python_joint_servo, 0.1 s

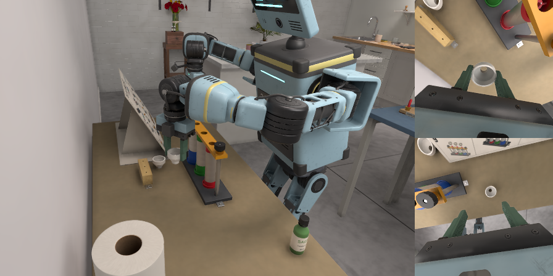R joints 120 55 -94 126 -76 92 69, 357 -226 1115, 0 0 -100, 3 -100 0, 78. L joints 107 30 -89 83 93 -93 -88, 532 165 1075, 1 0 -100, -62 78 0, 48. Torso joints 498. Base. Camera 705 910 1513, -31 -84 -45, -94 33 4
right.servo_j([2.094, 0.953, -1.646, 2.195, -1.327, 1.610, 1.206])
right.gripper.move(0.078)
left.servo_j([1.861, 0.523, -1.558, 1.450, 1.623, -1.626, -1.538])
left.gripper.move(0.048)
torso.move(0.498)
base.move(0.000, 0.000, 0.000)

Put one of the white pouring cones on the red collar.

right.servo_j([2.053, 1.046, -1.717, 2.262, -1.422, 1.550, 1.156])
left.servo_j([1.903, 0.575, -1.522, 1.645, 1.675, -1.673, -1.347])
left.gripper.move(0.045)
torso.move(0.497)
